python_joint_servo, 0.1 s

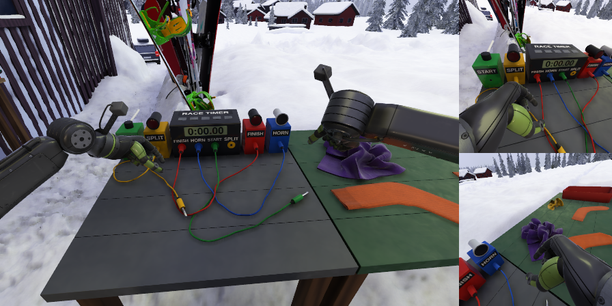R joints 110 53 -99 106 -129 89 -40, 589 -306 939, 63 18 -76, 26 -97 -1, 19, tips 15 23 124, 15 70 125, 7 44 74, -10 40 66, -21 39 60. L joints 77 40 -63 81 80 -58 54, 628 127 865, -4 -64 -77, -99 -5 9, 19, tips 15 -23 124, 15 -71 125, 6 -43 74, -10 -40 66, -21 -39 59. Torso joints 228. Base. Camera 111 -10 1218, 84 -10 -54, -11 -99 0
right.servo_j([1.922, 0.934, -1.720, 1.857, -2.245, 1.558, -0.696])
right.gripper.move(0.019)
right.move_thumb(0.015, 0.023, 0.124)
right.move_index(0.015, 0.070, 0.125)
right.move_middle(0.007, 0.044, 0.074)
right.move_ring(-0.010, 0.040, 0.066)
right.move_little(-0.021, 0.039, 0.060)
left.servo_j([1.339, 0.701, -1.093, 1.414, 1.392, -1.017, 0.950])
left.gripper.move(0.019)
left.move_thumb(0.015, -0.023, 0.124)
left.move_index(0.015, -0.071, 0.125)
left.move_middle(0.006, -0.043, 0.074)
left.move_ring(-0.010, -0.040, 0.066)
left.move_little(-0.021, -0.039, 0.059)
torso.move(0.228)
base.move(0.000, 0.000, 0.000)

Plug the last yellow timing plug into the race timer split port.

right.move_middle(0.007, 0.044, 0.073)
left.servo_j([1.317, 0.683, -1.056, 1.368, 1.530, -1.048, 0.717])
left.move_index(0.015, -0.070, 0.125)
